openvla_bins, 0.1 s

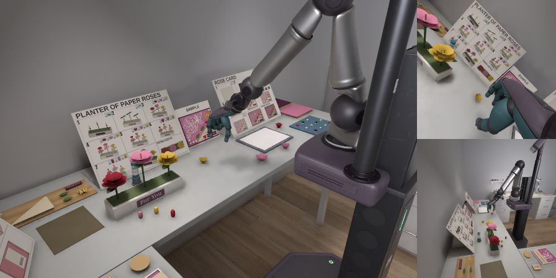R 38 -10 1121, -1 89 46, -82 -27 50, 34, tips 15 13 125, 15 80 126, 6 44 74, -10 40 66, -22 39 59. Base. Camera 645, -2 -90 -44

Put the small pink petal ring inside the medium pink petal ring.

144 131 138 128 131 128 91 128 128 128 128 128 128 128 128 128 128 128 128 128 128 128 128 128 128
